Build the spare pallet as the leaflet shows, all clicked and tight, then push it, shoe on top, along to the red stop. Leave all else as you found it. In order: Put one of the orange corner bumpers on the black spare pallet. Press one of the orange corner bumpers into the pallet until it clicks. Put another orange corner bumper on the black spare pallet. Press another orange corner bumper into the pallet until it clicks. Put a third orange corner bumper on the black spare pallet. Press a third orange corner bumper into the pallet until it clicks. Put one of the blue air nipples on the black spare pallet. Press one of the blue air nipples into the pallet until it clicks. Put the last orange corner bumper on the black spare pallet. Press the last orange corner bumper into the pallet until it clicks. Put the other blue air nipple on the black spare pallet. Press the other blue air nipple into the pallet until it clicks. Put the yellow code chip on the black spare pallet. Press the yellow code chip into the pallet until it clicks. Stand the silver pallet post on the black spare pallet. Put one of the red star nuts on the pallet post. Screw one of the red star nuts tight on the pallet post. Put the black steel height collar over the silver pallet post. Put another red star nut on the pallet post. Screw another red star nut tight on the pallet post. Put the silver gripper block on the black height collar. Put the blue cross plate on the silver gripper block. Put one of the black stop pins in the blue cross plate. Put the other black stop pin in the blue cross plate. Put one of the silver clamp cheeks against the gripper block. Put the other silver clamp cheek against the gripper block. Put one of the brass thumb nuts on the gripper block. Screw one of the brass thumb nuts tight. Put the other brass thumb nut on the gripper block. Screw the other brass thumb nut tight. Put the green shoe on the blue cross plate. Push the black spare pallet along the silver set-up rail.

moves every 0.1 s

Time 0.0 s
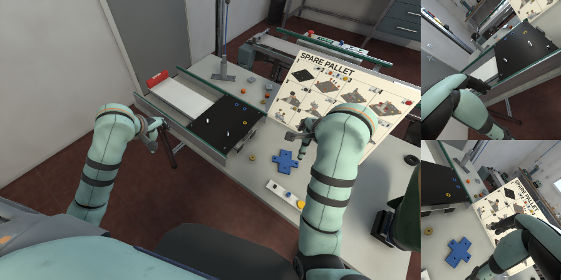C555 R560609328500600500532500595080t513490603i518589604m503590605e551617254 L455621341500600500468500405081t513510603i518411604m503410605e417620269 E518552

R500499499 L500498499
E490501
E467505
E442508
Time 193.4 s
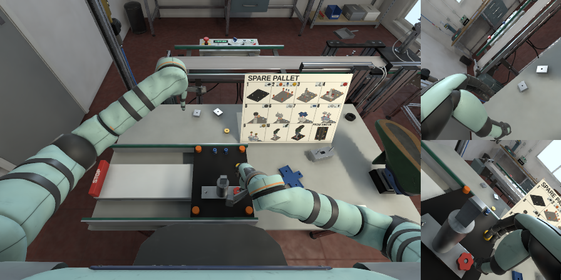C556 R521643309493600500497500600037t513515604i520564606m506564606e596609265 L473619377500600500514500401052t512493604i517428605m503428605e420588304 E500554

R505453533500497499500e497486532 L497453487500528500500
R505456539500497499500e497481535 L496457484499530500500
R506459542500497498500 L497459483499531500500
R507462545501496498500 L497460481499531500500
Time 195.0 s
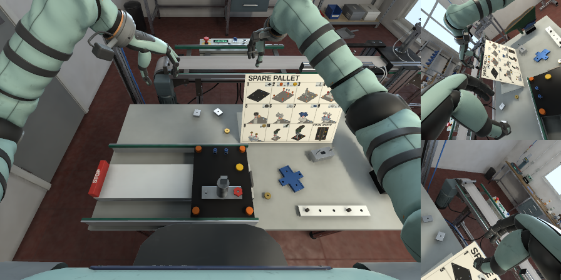C556 R534589395499600498476501597036t513515604i520564606m506564606e576566312 L468572348499600500413500450052t512493604i517428605m503428605e397567302 E500554

R503500515502500499500
hold
hold
hold
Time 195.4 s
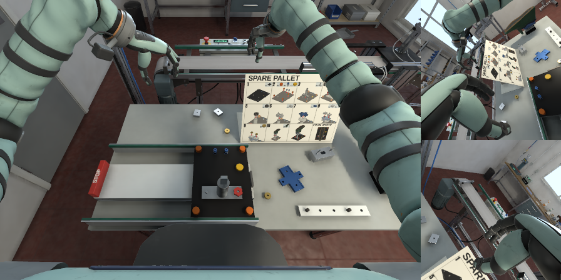C556 R535589400500600500476500597036t513515604i520564606m506564606e573564313 L468572348500600500413500450052t512493604i517428605m503428605e397567302 E500554

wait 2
R501499498
R501499498
R501499498
hold
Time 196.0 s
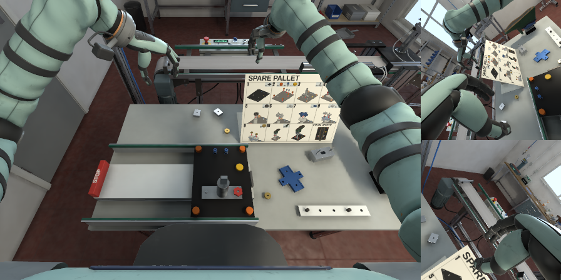C556 R535590400500600500476500597036t513515604i520564606m506564606e573565313 L468572348500600500413500450052t512493604i517428605m503428605e397567303 E500554

hold
hold
B500499500
B500494500
B500487500
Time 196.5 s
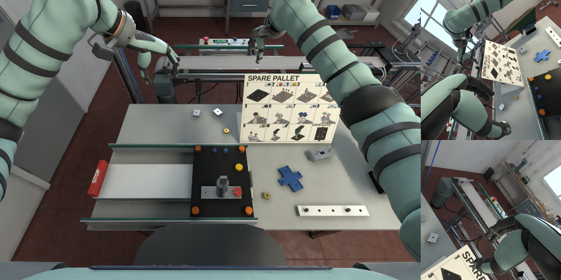C556 R536590400500600500476500597036t513515604i520564606m506564606e574565313 L468572349500600500413500450052t512493604i517428605m503428605e398567302 E500554

B500481500
B500474500
B500468500
B500462500
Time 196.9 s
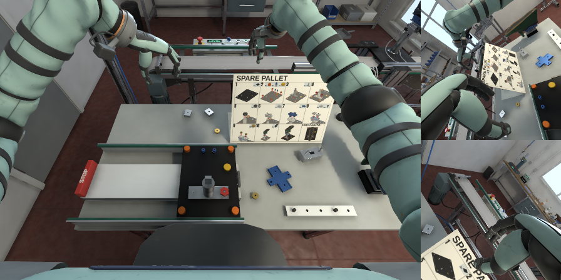C556 R536590400500600500477500597036t513515604i520564606m506564606e572565313 L469572348500600500413500450052t512493604i517428605m503428605e396566303 E500554

B500456499
B500451499
B500447500
B500443500
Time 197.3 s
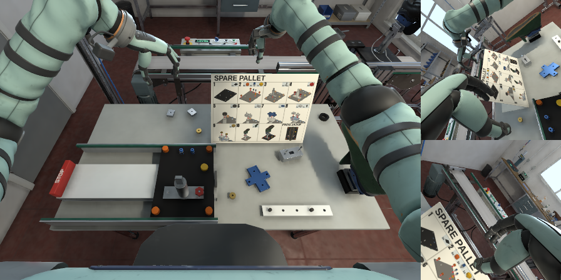C556 R536590400500600500477500597036t513515604i520564606m506564606e571565313 L468572348500600500413500450052t512493604i517428605m503428605e395567303 E500554

B500439500
B500436500
B499433499
B499431499
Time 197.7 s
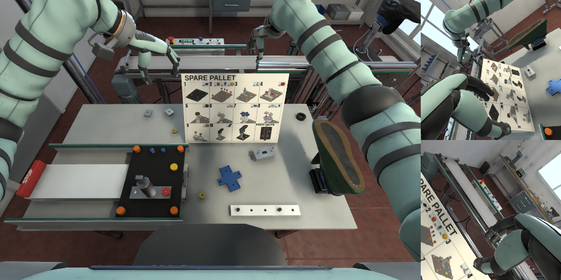C556 R536590400500600500477500597036t513515604i520564606m506564606e570565313 L468572348500600500413500450052t512493604i517428605m503428605e393567302 E500554

B500430500
B500429500
B500429499
B500430499
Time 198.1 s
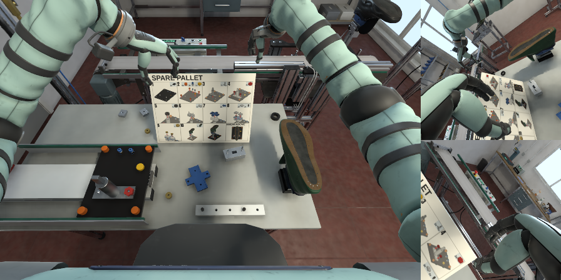C556 R535590400500600500476500597036t513515604i520564606m506564606e569565313 L468572349500600500413500450052t512493604i517428605m503428605e393567302 E500554

B500431500
B500433500
B500436499
B500439499
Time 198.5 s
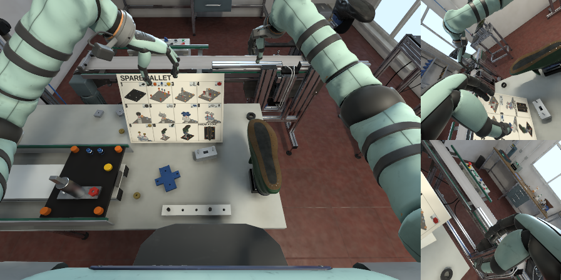C556 R535590400500600500476500597036t513515604i520564606m506564606e569565313 L468572348499600500413500450052t512493604i517428605m503428605e393567302 E500554

B500442500
B500446500
B500451500
B500457500
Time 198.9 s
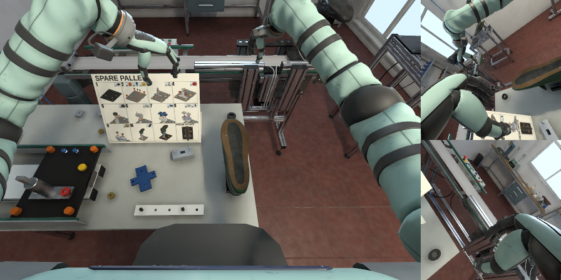C556 R535590400500600500476500597036t513515604i520564606m506564606e569565313 L468572349499600500413499450052t512493604i517428605m503428605e393567302 E500554

B500462500
B500468500
B499474500
B499480500
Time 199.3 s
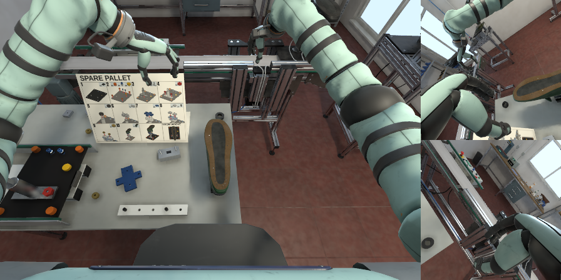C556 R535590400500600500476500597036t513515604i520564606m506564606e571565313 L467572348499600500413499450052t512493604i517428605m503428605e394567302 E500554

B500487500
B500494500
hold
hold
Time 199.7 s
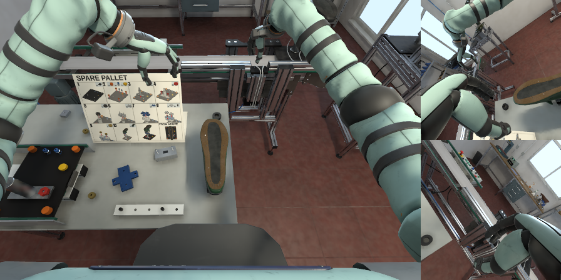C556 R535590400500600500476500597036t513515604i520564606m506564606e572565313 L468572349499600500413500450052t512493604i517428605m503428605e396567302 E500554

hold
hold
hold
hold
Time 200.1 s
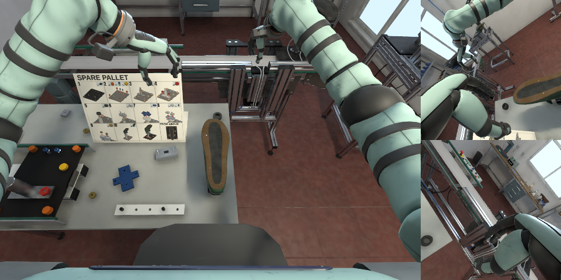C556 R535590400500600500476500597036t513515604i520564606m506564606e573565313 L468572348500600500413500450052t512493604i517428605m503428605e397567303 E500554

hold
hold
hold
hold
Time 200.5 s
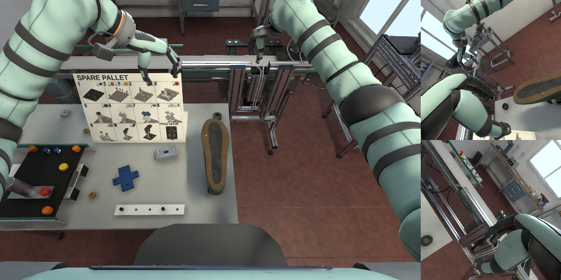C556 R535590400500600500476500597036t513515604i520564606m506564606e573565313 L468572349500600500413500450052t512493604i517428605m503428605e397567302 E500554

R500502498 L500502499e497498500
R501507498e497509501 L501507499e494497500
R501511499e497515502 L501511499e493501501
R501515499e498520503 L500515499e493506501
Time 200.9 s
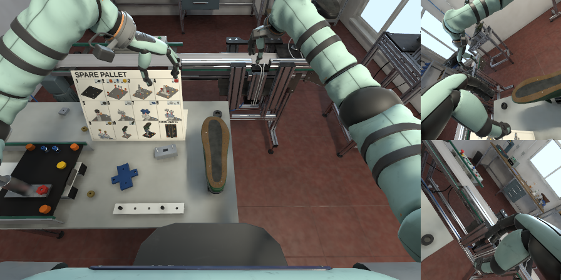C557 R535591399500600500476500597036t513515604i520564606m506564606e573565313 L468573348499600500413499450052t512493604i517428605m503428605e394562301 E500554

R500520499e499524503 L500519499e494511501
R500523499500500500500e500525503 L500522499e494513501
R501522499e500525503 L500522499e495514502
R501518499e500523504 L500518499e497514503
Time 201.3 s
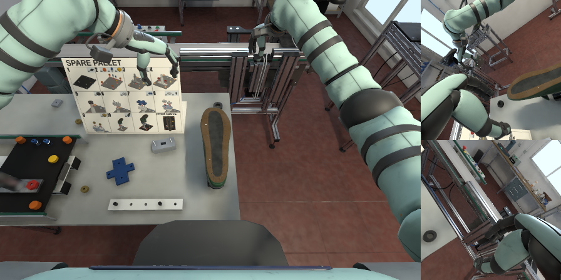C558 R535592396500600500476500597036t513515604i520564606m506564606e573567310 L468574345499600500413499450052t512493604i517428605m503428605e391558299 E500554

R500517498500500500500e501522504 L501517499e497514504
R500520498e501524504 L501520499499500500500e497516504
R500519499e501524504 L500519499e498517504
R500518499e501523504 L500518499e497516504
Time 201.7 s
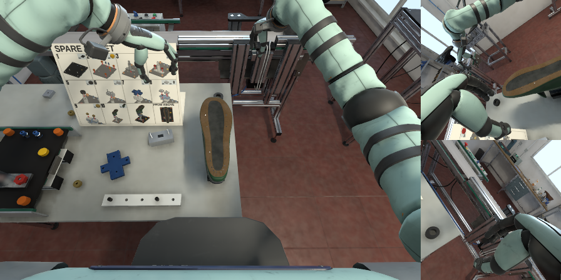C560 R535591393500600500476500597036t513515604i520564606m506564606e575568308 L468573342499600499413499450052t512493604i517428605m503428605e389555296 E500554

R500517498e501523504 L500517499e497516504
R501517498e501523505 L501516498e498516504
R501517499e501522505 L501517498e497516504
R501518499e502523505 L500519499e497517504
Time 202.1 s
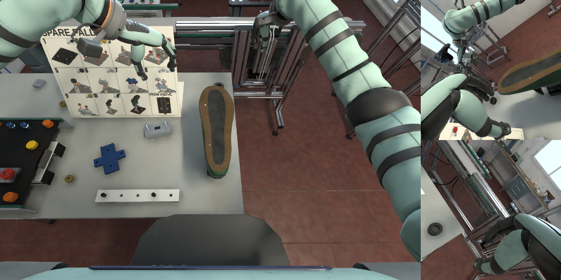C561 R535591389500600500476500597036t513515604i520564606m506564606e576569306 L468573338499600499413499450052t512493604i517428605m503428605e388553294 E500554

R500518499e502523506 L500518499e497517505
R500519499e502524506 L500518499e497517505
R501519499499500500500e502524506 L501519499e498518505
R501519498e502524506 L501519499e498518506
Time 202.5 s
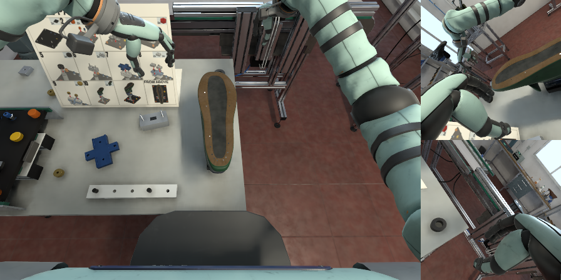C564 R535590384500600499477501597036t513515604i520564606m506564606e578570303 L468571333499600499413499450052t512493604i517428605m503428605e386550290 E500554

R500518498e503525506 L500518499e497518506
R500518499e503525506 L500518498e497518506
R500517499e503525507 L500518499e497518506
R500518498e504525507 L501518499e497518506
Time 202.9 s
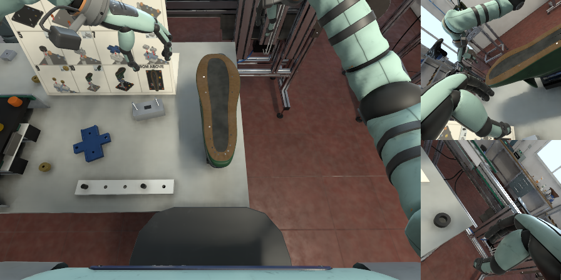C567 R535587378500600499477501597036t513515604i520564606m506564606e580570299 L468569326499600499413499450052t512493604i517428605m503428605e384546286 E500554

R501518498e505525507 L500519499e497518506
R501516499501500500500e505524507 L500517498e497517506
R500514498e505522508 L501514498e497515506
R500510498e504519509 L501510498e498513507
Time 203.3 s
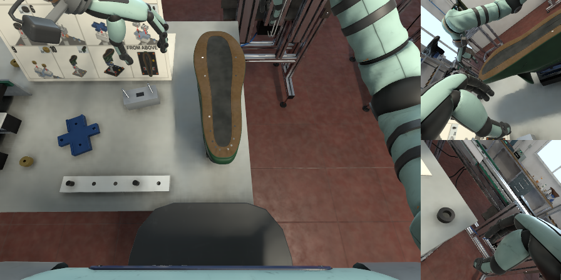C570 R535583371500600500477500597036t513515604i520564606m506564606e583569296 L468565320499600499413499450052t512493604i517428605m503428605e382541282 E500554

R501504498e503511507 L500505498501500500500e498508505
R500499498e502502504 Le499502501
L500498497
hold
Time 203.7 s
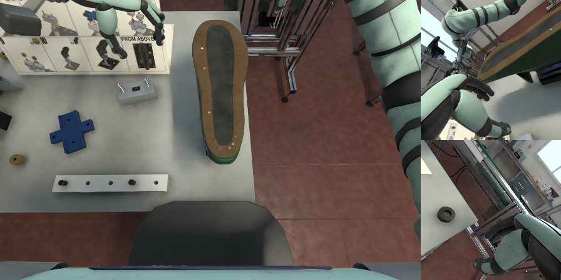C571 R535579369500600500477500597036t513515604i520564606m506564606e584568296 L468562317499600500413500450052t512493604i517428605m503428605e382538281 E500554

hold
hold
R497488506498503506500
R493475513496506513500
